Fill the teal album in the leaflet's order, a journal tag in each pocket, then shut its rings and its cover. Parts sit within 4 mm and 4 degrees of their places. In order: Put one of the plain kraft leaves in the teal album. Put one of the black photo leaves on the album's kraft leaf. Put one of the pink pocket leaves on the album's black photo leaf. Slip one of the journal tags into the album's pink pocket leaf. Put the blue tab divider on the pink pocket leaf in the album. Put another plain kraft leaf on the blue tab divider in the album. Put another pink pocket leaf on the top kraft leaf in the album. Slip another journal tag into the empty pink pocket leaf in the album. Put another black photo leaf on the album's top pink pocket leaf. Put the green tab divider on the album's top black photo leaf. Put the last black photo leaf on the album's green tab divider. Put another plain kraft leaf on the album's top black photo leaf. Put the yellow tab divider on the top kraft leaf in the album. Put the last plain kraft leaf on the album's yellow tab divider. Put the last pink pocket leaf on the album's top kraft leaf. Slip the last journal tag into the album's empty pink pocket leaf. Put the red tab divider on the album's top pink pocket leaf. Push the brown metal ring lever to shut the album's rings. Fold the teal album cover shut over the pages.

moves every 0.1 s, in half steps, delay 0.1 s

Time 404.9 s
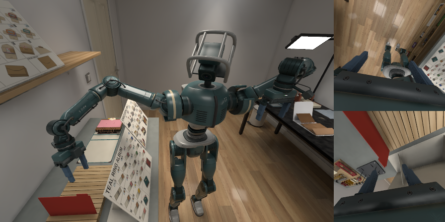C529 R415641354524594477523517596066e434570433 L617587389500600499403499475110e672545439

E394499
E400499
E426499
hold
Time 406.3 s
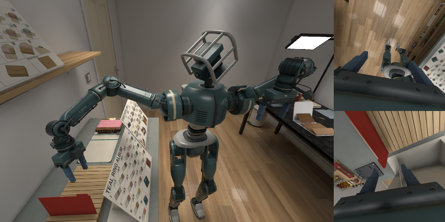C529 R414641355517597485515513598052e434568430 L617587389500600499403500475110e672545439

R491502511522472529465
R493502507516480520500
R495500504507490512500
hold
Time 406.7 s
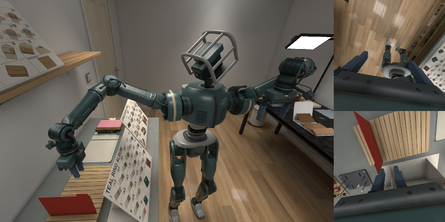C529 R412642357500600500495500600016e436566426 L617587389500600499403500475110e672545439

hold
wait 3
R499498502
hold
hold
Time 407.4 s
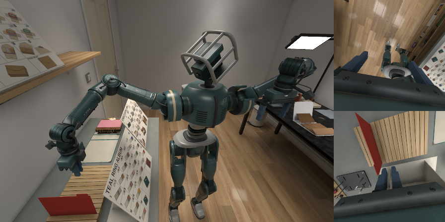C529 R412641357499600500495500600012e436566426 L617587389500600499403499475110e672545439

hold
R492508490
R483518479
R468532464501500498500
